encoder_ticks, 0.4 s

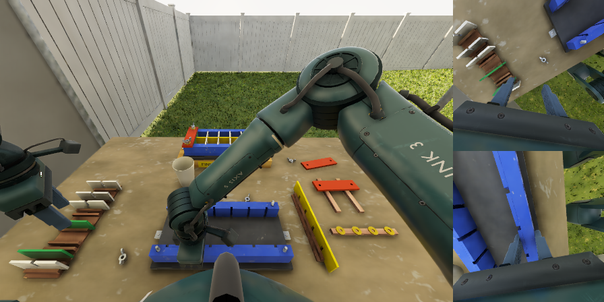R joints 111 -12 -122 109 -78 51 21, 271 72 71, 0 -2 -100, -100 1 0, 26. L joints 116 93 -102 131 -82 101 -8, 298 370 216, 0 0 -100, -73 -68 0, 57. Torso joints 456. Base. Head 0 38. Camera 116 0 534, 79 0 -62, 0 -100 0
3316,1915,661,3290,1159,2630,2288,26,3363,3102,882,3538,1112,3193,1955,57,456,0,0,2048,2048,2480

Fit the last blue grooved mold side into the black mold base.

3285,1923,666,3285,1130,2652,2297,1,3362,3102,881,3538,1110,3191,1955,57,457,0,0,2048,2048,2480
